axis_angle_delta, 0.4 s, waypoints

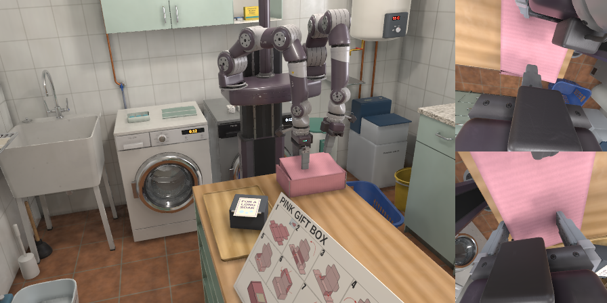R 361 7 99, 1 0 -100, 100 -5 1, 94. L 393 111 147, 0 -18 -98, -100 2 0, 0. Base. Camera 1639 -556 746, -90 18 -39, 22 97 -6

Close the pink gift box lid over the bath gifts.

right position: -0.5 0.0 1.1; rotation: -0.01 0.72 0.69 0.7
left position: -4.4 -0.1 -2.7; rotation: 0.96 0.26 0.00 2.1
base: 0.0 0.0 0.0
